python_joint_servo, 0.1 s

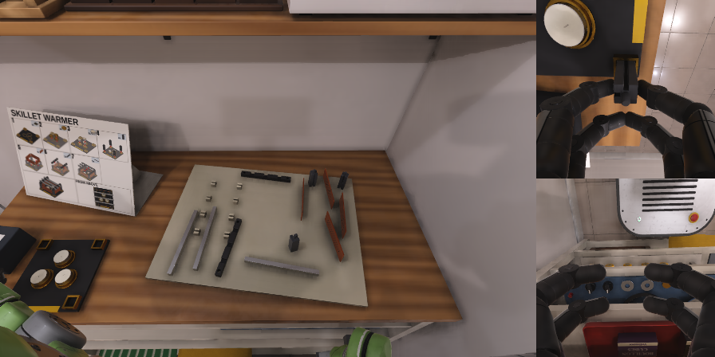R joints -5 -43 -4 134 147 105 61, 172 -189 768, 0 0 -100, 0 100 0, 34, tips 19 -25 130, 18 25 131, -18 25 131, -18 -25 130. L joints 63 8 52 54 128 129 69, 295 678 953, -1 20 -98, -100 -1 1, 15, tips 18 15 145, 18 -16 146, -18 -5 142, -18 5 142. Torso joints 748. Base. Head 0 49. Camera 109 2 1593, 66 0 -75, 0 -100 0
right.servo_j([-0.081, -0.750, -0.066, 2.337, 2.561, 1.835, 1.072])
right.gripper.move(0.034)
right.move_thumb(0.019, -0.025, 0.130)
right.move_index(0.018, 0.025, 0.131)
right.move_middle(-0.018, 0.025, 0.131)
right.move_ring(-0.018, -0.025, 0.130)
left.servo_j([1.101, 0.132, 0.900, 0.946, 2.226, 2.254, 1.210])
left.gripper.move(0.015)
left.move_thumb(0.018, 0.015, 0.145)
left.move_index(0.018, -0.016, 0.146)
left.move_middle(-0.018, -0.005, 0.142)
left.move_ring(-0.018, 0.005, 0.142)
torso.move(0.748)
base.move(0.000, 0.000, 0.000)
head.move(-0.001, 0.851)

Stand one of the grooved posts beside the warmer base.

left.servo_j([1.101, 0.129, 0.903, 0.947, 2.224, 2.257, 1.207])
left.gripper.move(0.012)
left.move_thumb(0.018, 0.016, 0.145)
head.move(-0.003, 0.851)
